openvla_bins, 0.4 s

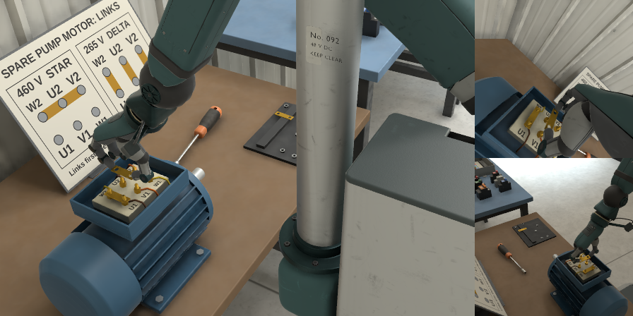R -185 27 986, 6 77 64, -84 -31 45, 26, tips 17 18 107, 16 75 108, 6 45 64. Base. Camera 868, -6 -77 -64

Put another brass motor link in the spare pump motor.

128 128 128 128 128 128 29 128 128 128 128 128 128 128 128 128 128 128 128
